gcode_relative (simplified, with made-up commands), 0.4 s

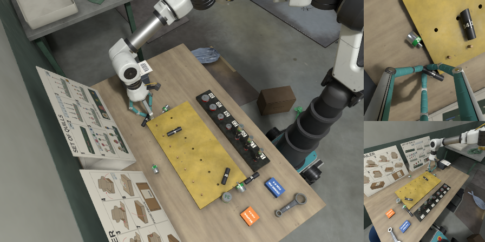R 592 -439 14, -6 11 -99, 87 50 0, 12, tips 0 -10 199, 12 7 199, -12 6 199. Base. Camera 765 130 946, -25 -43 -87, -82 57 -4

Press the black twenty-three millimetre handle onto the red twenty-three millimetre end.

G91 G1 X-3.6 Y4.1 Z39.5 A2.4 B-2.6 C3.8 S0.0
M100 (thumb) 0.0 1.0 -0.7
M100 (index) -1.6 -0.7 -1.0
M100 (middle) 2.5 0.0 -1.1
